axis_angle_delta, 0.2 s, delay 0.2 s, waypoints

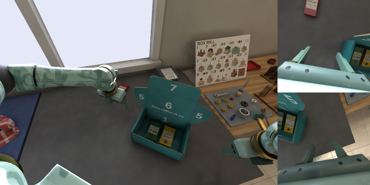R 431 -192 151, 24 12 -96, 50 -87 1, 57. L 464 303 120, 24 0 -97, 1 -100 0, 86. Base. Head 25 46. Camera 127 34 630, 63 29 -72, 42 -91 0

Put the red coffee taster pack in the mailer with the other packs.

right position: 0.0 0.0 0.0
left position: 9.5 6.4 0.0; rotation: 0.05 -1.00 -0.01 9.9; gripper: 8.9
base: 0.0 0.0 0.0
